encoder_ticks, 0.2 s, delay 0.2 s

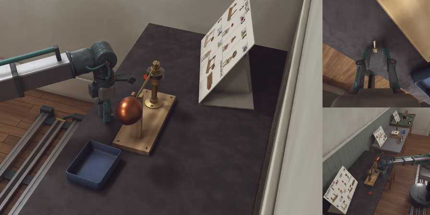R joints -38 97 110 133 0 -97 -7, 598 430 21, 0 0 -100, 71 -71 0, 29. Torso joints 488. Camera 1102 -753 1092, -20 75 -63, 95 30 5
1613,3156,110,133,2045,939,1972,29,488

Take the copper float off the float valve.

1618,3225,120,142,2045,871,1831,29,488
